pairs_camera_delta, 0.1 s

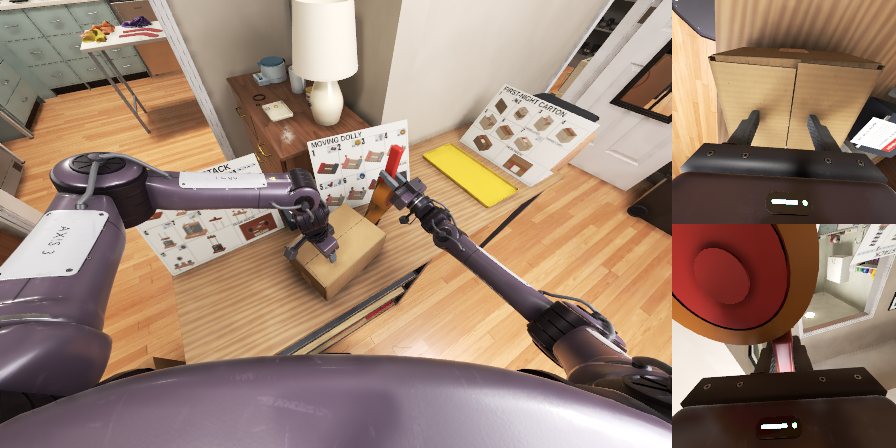R 159 -163 706, -63 -74 23, -74 49 -46, 22. L -36 83 694, 12 49 86, -68 -60 43, 70. Base. Head 0 54. Camera 750, 0 -58 -81

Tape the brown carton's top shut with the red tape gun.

R: position x=-4 y=+1 z=+0 rotation rx=-0.1 ry=-0.3 rz=-0.4 grip=-22 | L: position x=-2 y=+2 z=+4 rotation rx=+0.0 ry=-0.1 rz=+0.2 grip=-1 | base forward=+0 left=+0 turn_left=+0.0 | head pan=-0.2 tilt=+0.0
